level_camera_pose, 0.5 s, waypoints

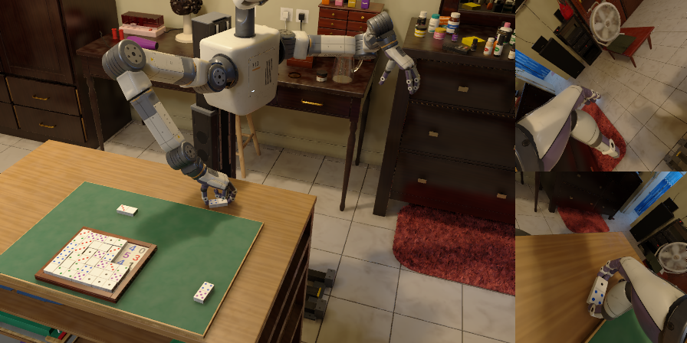R -115 976 1313, 2 100 0, 97 -2 24, 56, tips 15 12 124, 24 83 126, 6 82 125, -10 40 63, -21 39 57. L 507 704 1638, 0 100 0, -80 0 60, 96, tips 15 12 123, 21 -106 124, 4 -106 125, -13 -107 122, -28 -104 102. Base. Camera 1814, 1 55 84, 100 -2 0
R471744578502600500597498524056t500500500i500500500m500500500r500500500l500500500 L627676660500600500420500560096t500500500i500500500m500500500r500500500l500500500 B500500500

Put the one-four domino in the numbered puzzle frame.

R471739579502600500597498524041t501511499i499493499m500494499r500501495l500501496
